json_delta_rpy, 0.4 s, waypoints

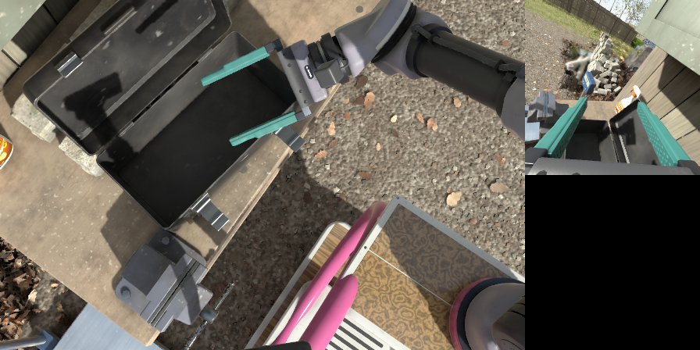R 193 480 442, -78 56 -29, 42 81 41, 80. Camera 8 289 1135, 19 13 -97, 57 -82 0

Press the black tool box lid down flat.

{"arm": {"position": {"x": 43.3, "y": 138.3, "z": -53.4}, "rotation": {"roll": -1.5, "pitch": -23.2, "yaw": -3.0}}}
